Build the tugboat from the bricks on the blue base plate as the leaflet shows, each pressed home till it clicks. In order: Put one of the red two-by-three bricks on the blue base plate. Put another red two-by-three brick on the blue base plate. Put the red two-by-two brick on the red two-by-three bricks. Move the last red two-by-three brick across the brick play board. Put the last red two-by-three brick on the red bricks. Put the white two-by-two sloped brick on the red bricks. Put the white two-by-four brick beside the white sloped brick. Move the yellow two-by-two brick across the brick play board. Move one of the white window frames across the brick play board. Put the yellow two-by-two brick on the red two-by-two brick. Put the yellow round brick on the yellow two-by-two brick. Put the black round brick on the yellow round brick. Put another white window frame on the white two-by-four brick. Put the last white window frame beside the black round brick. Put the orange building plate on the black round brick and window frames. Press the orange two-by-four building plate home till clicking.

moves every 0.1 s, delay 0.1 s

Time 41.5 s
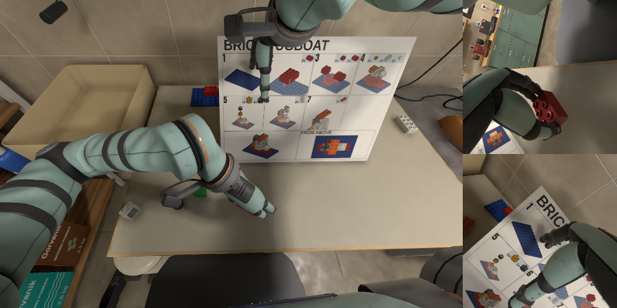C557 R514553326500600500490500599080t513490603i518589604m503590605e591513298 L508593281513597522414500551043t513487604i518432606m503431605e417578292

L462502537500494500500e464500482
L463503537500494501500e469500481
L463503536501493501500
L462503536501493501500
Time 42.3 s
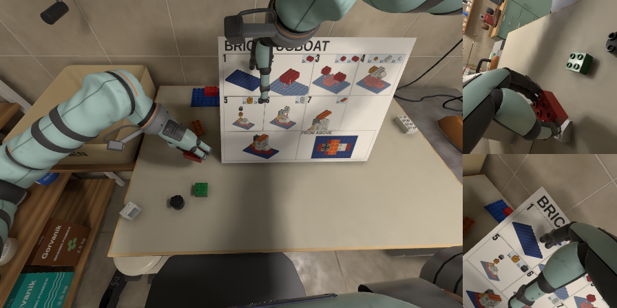C557 R514553326500600500490500599080t513490603i518589604m503590605e591514298 L474595314509597524405501533043t513487604i518432606m503431605e392576277

L474487535500493501500e499491504
L491487541500493501500
L507489546501493500500
L517490548501493500500
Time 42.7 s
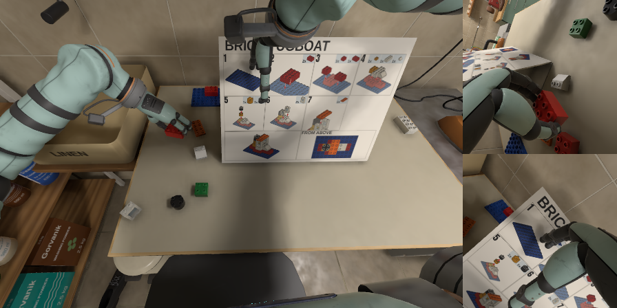C557 R514553326500600500490500599080t513490603i518589604m503590605e591513299 L463592328507597524403501524043t513487604i518432606m503432605e391572279

L521491548501493501500
L524492547501493501500
L524493547501493501500
L524495547501493500500
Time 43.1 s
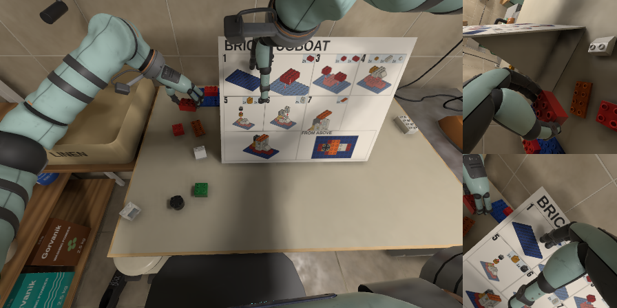C557 R514553326500600500490500599080t513490603i518589604m503590605e591513298 L471588352504597524401501512043t513487604i518432606m503432605e406567291

L524499545502493500500
L522507541502493500500
L519516534502493501500
L512521519502495501500
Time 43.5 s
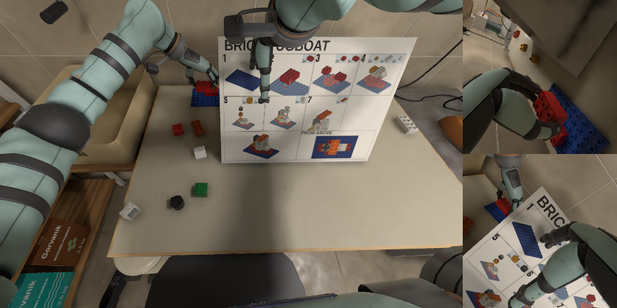C557 R514553326500600500490500599080t513490603i518589604m503590605e591513298 L480589372502597524400501502043t513487604i518432606m503432605e427560300

L505520505501496501500
L501512499
hold
L501499498501500500500
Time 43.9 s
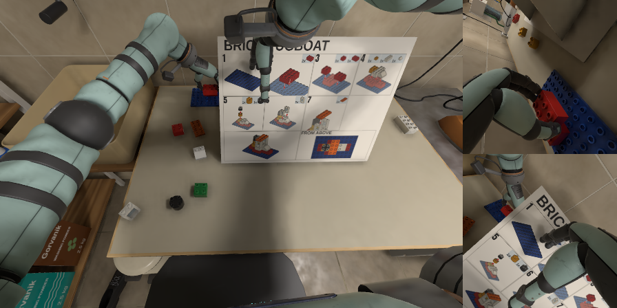C557 R514553326500600500490500599080t513490603i518589604m503590605e591513298 L483597378499597525400500496043t513487604i518432606m503432605e435560301

L501498498
hold
L499500497
L499503497499501499500
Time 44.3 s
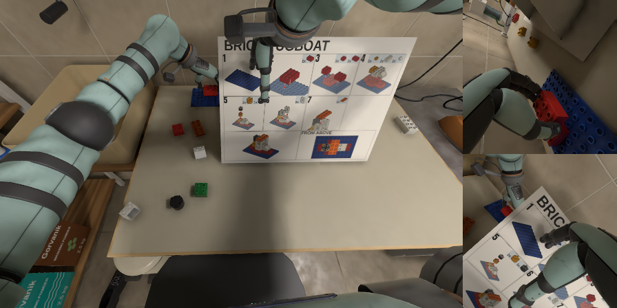C557 R514553326500600500490500599080t513490603i518589604m503590605e591513298 L483597378499597526400500496043t513487604i518432606m503432605e435561301

L499506497
L500508498
L500508498
L499506498
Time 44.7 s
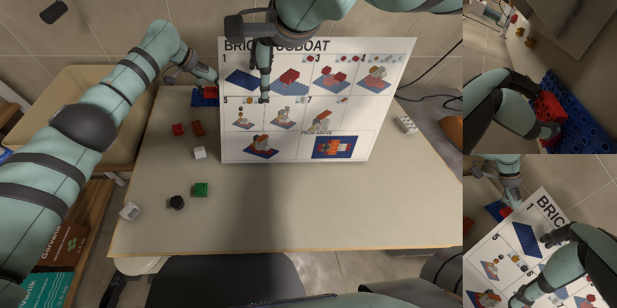C557 R514553326500600500490500599080t513490603i518589604m503590605e591513298 L483601378500597525400501497043t513487604i518432606m503432605e436562300

L499504499
L499502499
L500500498
L500500498
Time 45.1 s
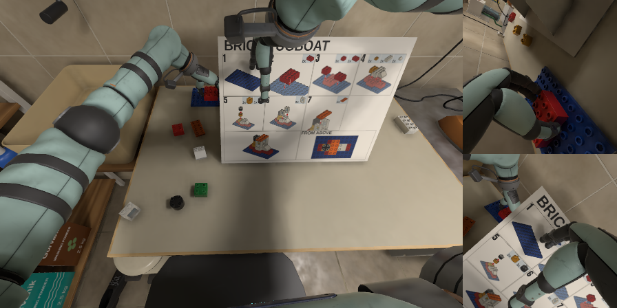C557 R514553326500600500490500599080t513490603i518589604m503590605e591513298 L483603378500597525400501497043t513487604i518432606m503432605e437563300

L499501498
L499501498
L499501498
hold
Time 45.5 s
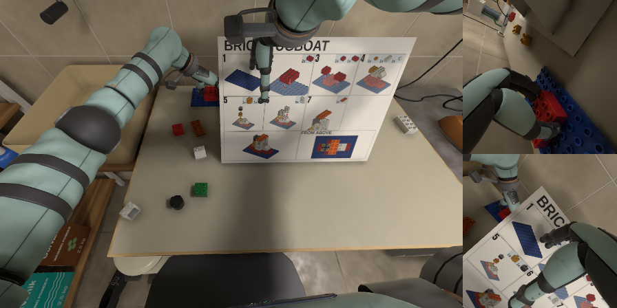C557 R514553326500600500490500599080t513490603i518589604m503590605e591513298 L483604379500597525400501497043t513487604i518432606m503431605e437563301

hold
L499499498
L499497498
hold
hold
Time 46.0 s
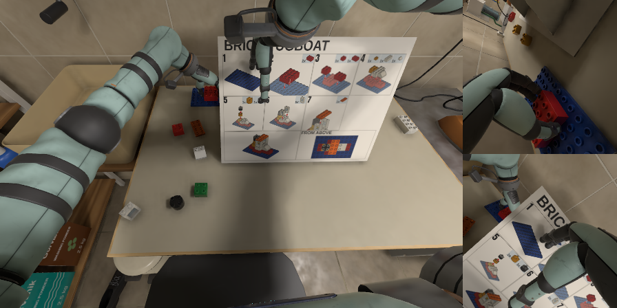C557 R514553326500600500490500599080t513490603i518589604m503590605e591513298 L483603378500597525400501497043t513487604i518432606m503431605e437562300

hold
hold
hold
L499497497
L499497496
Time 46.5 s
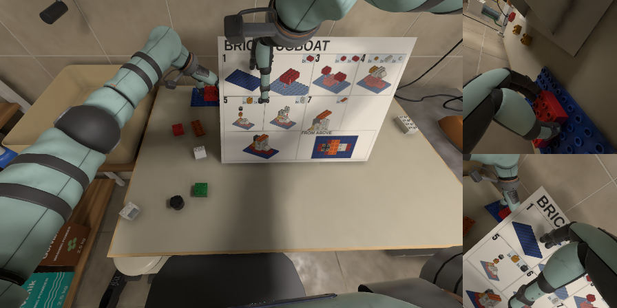C557 R514553326500600500490500599080t513490603i518589604m503590605e591513298 L483603378500597525400501497043t513487604i518432606m503431605e437563300

hold
hold
hold
L499498499
L499498499500501500500
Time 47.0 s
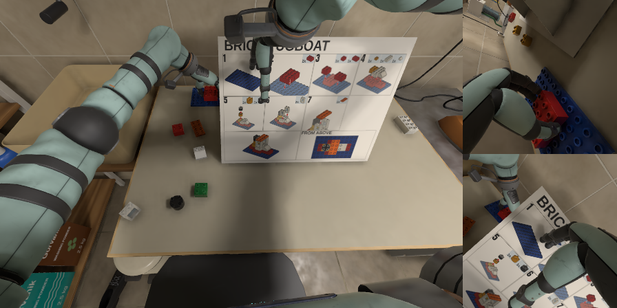C557 R514553326500600500490500599080t513490603i518589604m503590605e591513298 L483603378500597525400501497043t513487604i518432606m503431605e436563300

L500499498
L500500498
L499501498
L499501498
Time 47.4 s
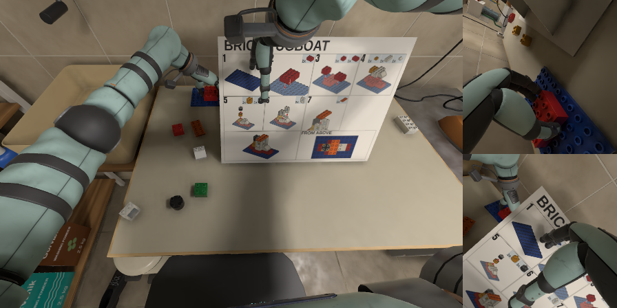C557 R514553326500600500490500599080t513490603i518589604m503590605e591513298 L483603378500597524400501498043t513487604i518432606m503431605e438562300

hold
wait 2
L499501498t501475494i499517497m501510498
L499503498t502468490i499521495m501512497
L499505498i499522495
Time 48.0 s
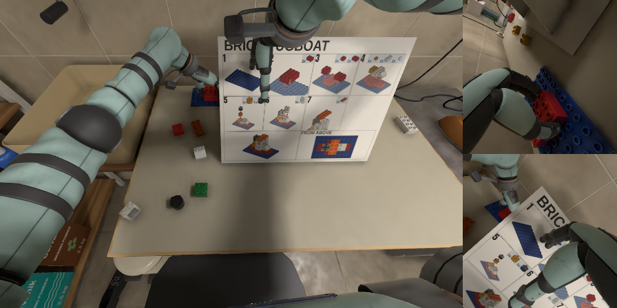C557 R514553326500600500490500599080t513490603i518589604m503590605e591513298 L483604379500597525400501498042t513487604i518432606m504432605e438562301

L499507499t503467490m500513497
L499509499
L499510499
hold
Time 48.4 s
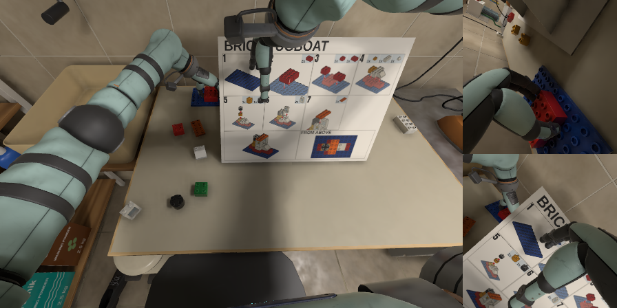C557 R514553326500600500490500599080t513490603i518589604m503590605e591514299 L483605379500597525400501498042t512487604i517433605m503432605e439562301

hold
hold
L499503499t502482497i500511499m500506499
L499499498500500500500t500499500i500500501m500501500
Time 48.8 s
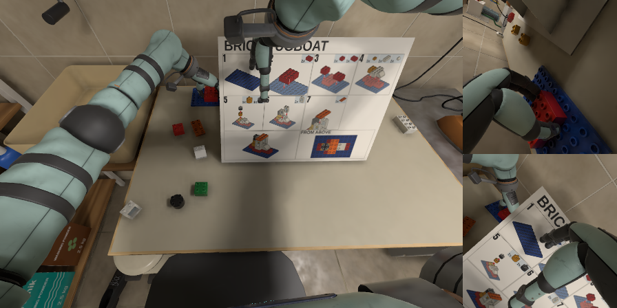C557 R514553327500600500490500599080t513490603i518589604m503590605e591514300 L483605379501597525400501498042t512487604i516433605m503432605e439562302

L499498498t500501500i500499500m500499500
Lt500501500i500499500m500498500
L499498497t500501500i500498500m500498500
Lt500502500i500498500m500498500
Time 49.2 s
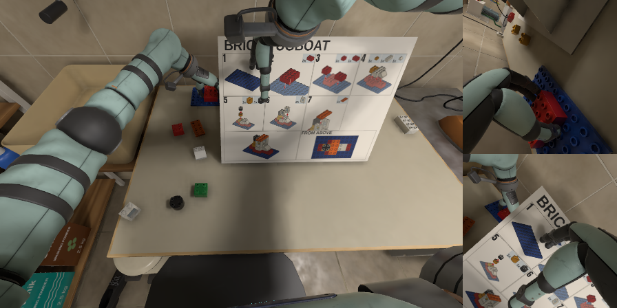C557 R514553326500600500490500599080t513490603i518589604m503590605e591513298 L483605378501597525400501498046t512489605i517431606m503430605e438563300

L500497497t500510500i500492500m500493500
L500496497t501508500i501494500m500494500
L500496498t501505500i501497500m500497500
L499497498i501501500m500501500
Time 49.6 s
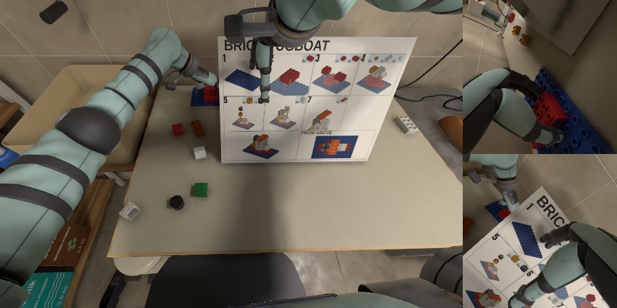C557 R514553326500600500490500599080t513490603i518589604m503590605e591513298 L483604378501597525400501498060t512497605i517424606m503424605e437563300

hold
Lt500499500
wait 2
L500488498
L499478496
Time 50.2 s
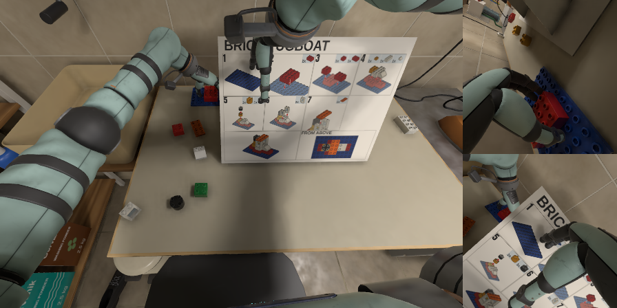C557 R514553326500600500490500599080t513490603i518589604m503590605e591513298 L483604378501597525400501498058t512496605i518425606m503426605e437563300

L493473488498497500500
L486473478495494500500
L479482468493493499500
L475492460492492499500e451511485
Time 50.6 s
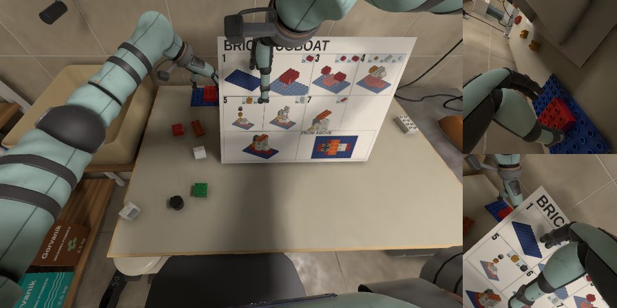C557 R514553326500600500490500599080t513490603i518589604m503590605e591513298 L481595375500597523400501494058t512496605i518425606m503426605e428563299

L473498457492492499500
L472501456491492499500
L472501456491492498500
L474502458491492498500
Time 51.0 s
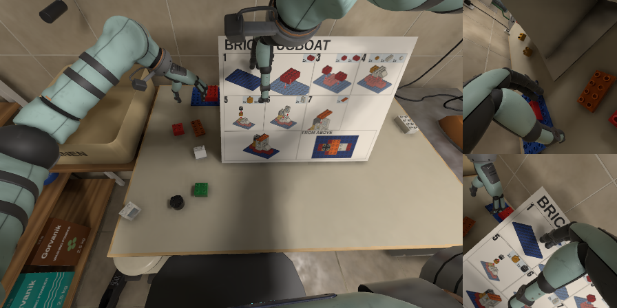C557 R514552326500600500490500599080t513490603i518589604m503590605e591513298 L469592356498599511402500481058t512496605i518425606m503426605e407567291

L480505468493494499500
L487507479495496499500
L494505489
L499501496498499500500
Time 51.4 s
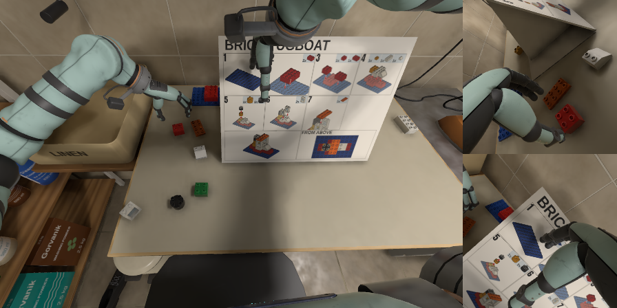C557 R514552326500600500490500599080t513490603i518589604m503590605e591513298 L460594343500600502404500472058t512496605i518425606m503426605e394569282

hold
hold
hold
hold
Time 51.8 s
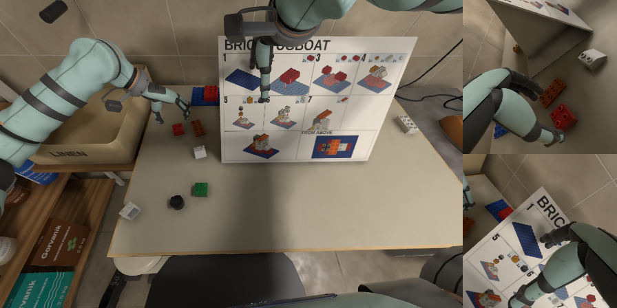C557 R514553326500600500490500599080t513490603i518589604m503590605e591513298 L459595341500600500405500470058t512496605i518425606m503426605e393569281

L501499500
L501499501
hold
hold
hold
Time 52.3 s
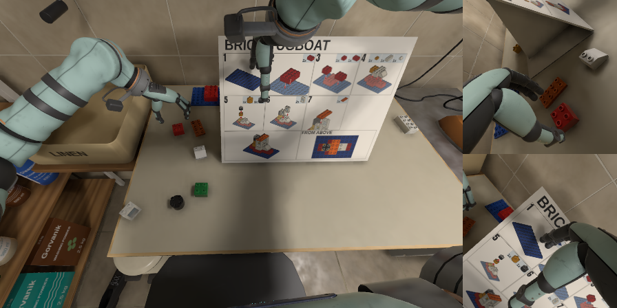C557 R514553326500600500490500599080t513490603i518589604m503590605e591513298 L459595341500600500404500470058t512496605i518425606m503426605e393569281

L500505498t500496500i500503500m500505500
L500511499
L501514499t500496500i500503500m500505500
L501516499t500496500i500503500m500505500
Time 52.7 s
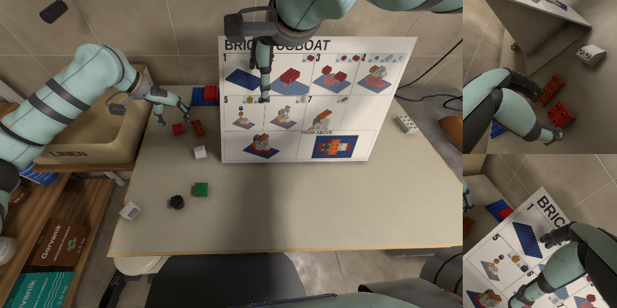C557 R514553326500600500490500599080t513490603i518589604m503590605e591513298 L459598341500600500404500470053t512494605i518427606m503429605e393571281

L500514499t500496500i500504500m500505500
L500511499t500496500m500505500
L500506498t500496500i500504500m500505500
Lt500496500i500505500m500505500
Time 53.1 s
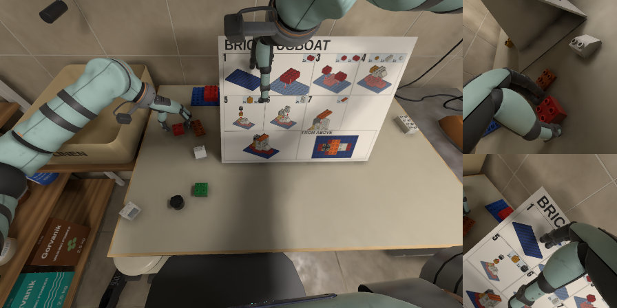C557 R514553326500600500490500599080t513490603i518589604m503590605e591513298 L459605341500600500404500470043t513489605i518432606m503435605e394575280

Lt500496500i500505500m500505500
Lt500496500i500505500m500505500
Lt500496500i500506500m500505500
Lt500496500i500506500m500505500
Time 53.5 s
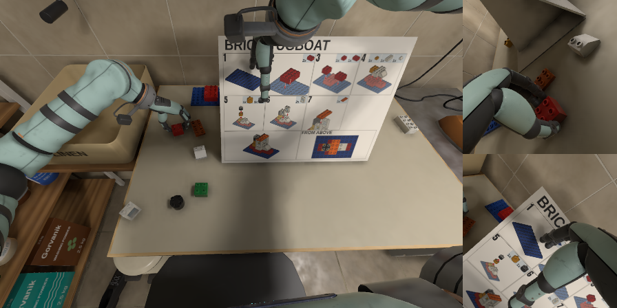C557 R514553326500600500490500599080t513490603i518589604m503590605e591513298 L459605341500600500404500470033t513485605i518437606m503441605e394575279

L501497499t500500499i500507500m500501500
L501489499500498500500i500507500
L501481501500493500500t500498499i500502499m500502499
L504476511500484500500t501490499i500504498m500504499
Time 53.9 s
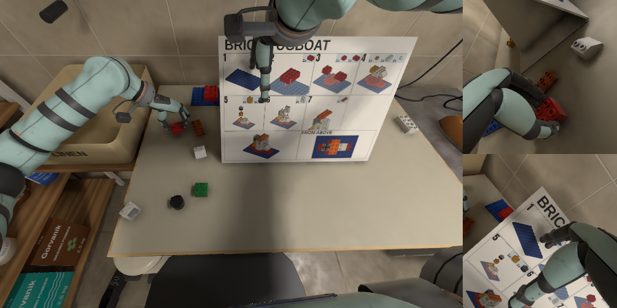C557 R514553326500600500490500599080t513490603i518589604m503590605e591513298 L460602341500600500405500468030t513486604i518444606m503443606e394574280

L507475521500475500500t501483497i500507497m500505498
L511481530500471500500t501481496i499510497m501506498
L513488536501470500500
L513491538501470500500
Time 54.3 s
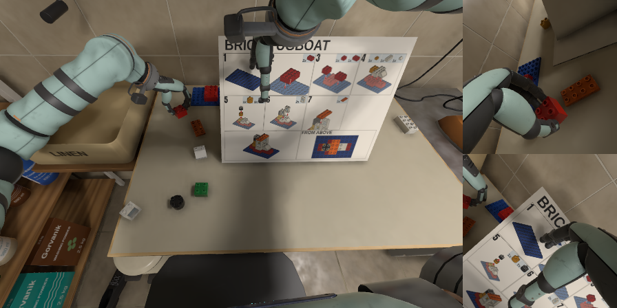C557 R514553326500600500490500599080t513490603i518589604m503590605e591513298 L463594352500600499424499435027t513483604i518443605m503444605e396567285

L513493538501470500500
L513494539501470500500
L513496538501470500500
L514499538501469500500
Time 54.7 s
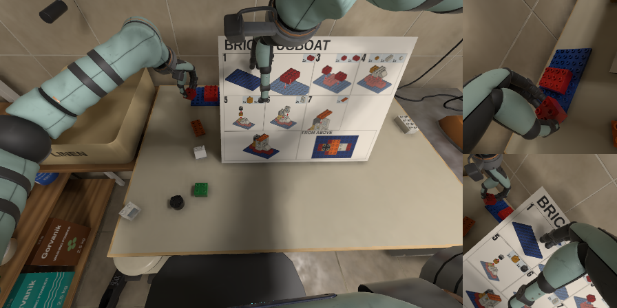C557 R514553326500600500490500599080t513490603i518589604m503590605e591513298 L469592370501600499460499408027t513483604i517443605m504444605e409562293

L513503535501471501500
L508508522501477501500
L503512509502484501500
L500509502502492500500
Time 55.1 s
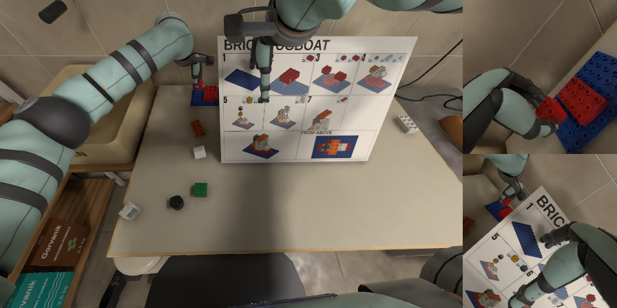C557 R514553326500600500490500599080t513490603i518589604m503590605e591513298 L473594382500600499498499400027t513483604i517443605m504444605e426558300

L500502499501497500500
L499499498
hold
hold
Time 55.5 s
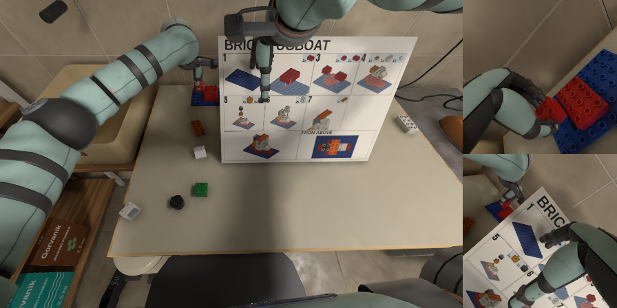C557 R514552326500600500490500599080t513490603i518589604m503590605e591513298 L473596383500600500503500400027t513483604i517443605m504444605e428559300

hold
L499500499500504503500
L499503500501506505500
L499507500501504503500
L499510499
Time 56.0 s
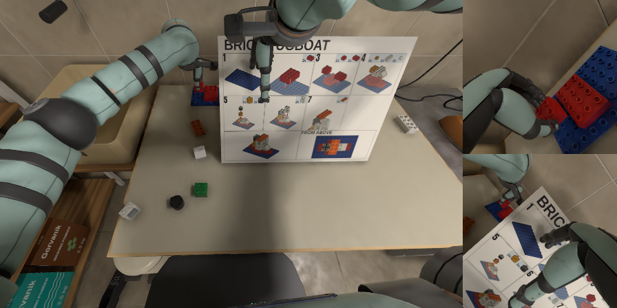C557 R514553326500600500490500599080t513490603i518589604m503590605e591513298 L473597383496600501498501400027t513483604i517443605m504444605e429559300

L500509498
L501506498
L501503499
L501501499
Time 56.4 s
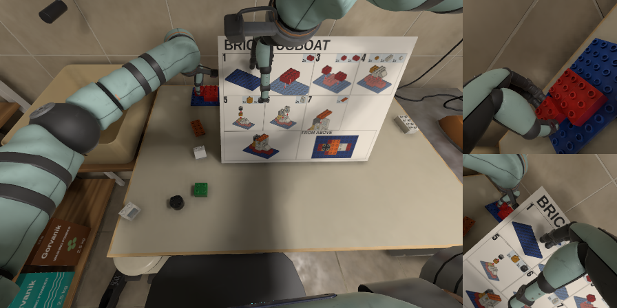C557 R514553326500600500490500599080t513490603i518589604m503590605e591513298 L473602383495600501497501400027t513483604i517443605m504444605e429561300

L500500498
L500501498
L500501498
L500501498
